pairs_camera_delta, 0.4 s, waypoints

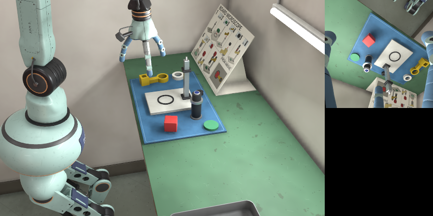R -59 -158 1158, 3 82 58, -22 -56 80, 142, tips 0 -82 147, 71 41 147, -71 41 147. Base. Camera 852, -3 -81 -58

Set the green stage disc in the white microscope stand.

position x=+0 y=+0 z=-1 | base forward=-1 left=-44 turn_left=+0.0
